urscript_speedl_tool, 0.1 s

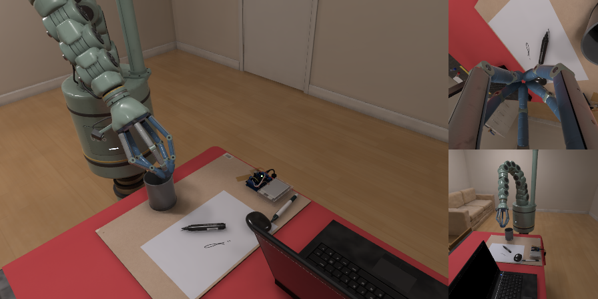R -165 512 643, 49 78 -39, 68 -6 73, 6, tips 0 -9 192, 8 -3 192, 6 8 192, -6 8 192, -8 -3 192. Camera 1452, -3 57 82, 100 4 0

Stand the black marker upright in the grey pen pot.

speedl(in_tool([-0.002, -0.001, 0.009, 0.00, 0.00, 0.00]), a=5)
rq_move(255)
set_thumb([0.000, -0.043, -0.002])
set_index([0.045, -0.018, -0.001])
set_middle([0.027, 0.030, -0.002])
set_ring([-0.026, 0.035, -0.002])
set_little([-0.044, -0.018, -0.001])
